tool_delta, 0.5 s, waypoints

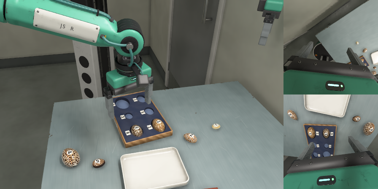R -34 423 544, -1 100 4, -84 1 -54, 110. L 413 303 776, 0 100 0, -50 0 -87, 110. Camera 1412, 0 58 82, 100 0 0

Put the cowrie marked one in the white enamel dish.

R505400531499504524500 L500500500500500500500
